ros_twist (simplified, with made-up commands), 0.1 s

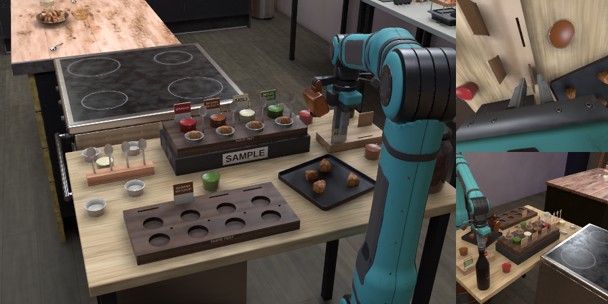R 514 -204 881, 0 1 -100, -99 11 0, 23. Camera -599 651 1587, 79 -36 -50, -42 -91 0

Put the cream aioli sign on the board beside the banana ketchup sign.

twist: {linear: {x: 0.000, y: -0.001, z: -0.013}, angular: {x: 0.00, y: 0.00, z: 0.00}}
gripper: {position: 0.020}
